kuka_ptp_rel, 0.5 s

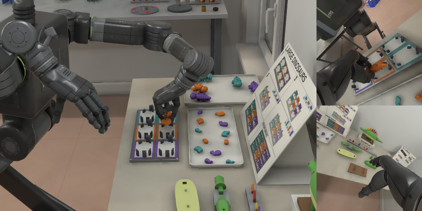R joints 105 90 -58 121 -87 94 -149, 357 -399 311, 0 0 -100, 100 0 0, 96, tips 15 -12 123, 21 106 124, 4 106 125, -13 107 122, -28 104 102. L joints 85 20 -82 76 114 -105 -108, 431 73 71, 0 1 -100, 98 19 1, 7, tips 15 -30 124, 16 -60 126, 6 -45 63, -10 -43 56, -22 -41 51. Torso joints 238. Base. Camera 779 -1266 827, -24 86 -46, 97 25 -4

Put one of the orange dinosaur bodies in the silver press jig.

R: PTP_REL {A1 -0.13, A2 0.16, A3 -0.14, A4 0.01, A5 -0.03, A6 -0.24, A7 -0.11}
L: PTP_REL {A1 -0.39, A2 -0.24, A3 -0.14, A4 -0.14, A5 -0.37, A6 0.08, A7 -0.39}
L: GRIP(0.0)
